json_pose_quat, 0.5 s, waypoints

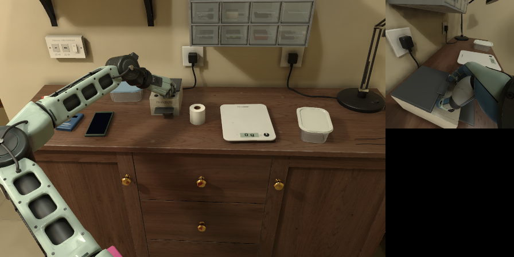R 774 506 83, 43 42 -80, 70 -71 0, 34, tips 14 8 105, 13 71 105, 5 37 63, -8 34 56, -18 33 50. Camera 164 -359 658, 53 62 -58, 75 -66 -2
{"arm": {"position": [0.774, 0.506, 0.083], "rotation": [0.118, -0.878, -0.361, -0.293], "gripper": 0.034, "thumb": [0.014, 0.008, 0.105], "index": [0.013, 0.071, 0.105], "middle": [0.005, 0.037, 0.063], "ring": [-0.008, 0.034, 0.056], "little": [-0.018, 0.033, 0.050]}}

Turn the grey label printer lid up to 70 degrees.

{"arm": {"position": [0.774, 0.507, 0.083], "rotation": [0.118, -0.878, -0.361, -0.292], "gripper": 0.005, "thumb": [0.013, 0.019, 0.105], "index": [0.013, 0.059, 0.105], "middle": [0.006, 0.037, 0.063], "ring": [-0.009, 0.034, 0.056], "little": [-0.018, 0.033, 0.051]}}
